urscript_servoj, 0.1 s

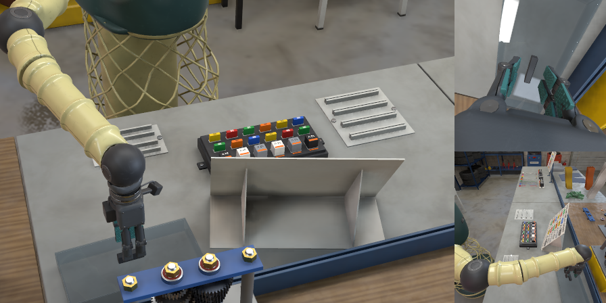R joints 97 49 72 57 101 83 -72, 912 -577 97, -1 0 -100, 98 -21 0, 46. Torso joints 623. Base. Camera 1934 -1039 1336, -62 43 -66, 56 83 2
servoj([1.7012, 0.8559, 1.2518, 0.9924, 1.7612, 1.4400, -1.2530])
rq_move(149)
set_torso([0.623])
set_base([0.000, 0.000, 0.0000])

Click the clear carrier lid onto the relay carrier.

servoj([1.6868, 0.8533, 1.2498, 0.9860, 1.7620, 1.4259, -1.2568])
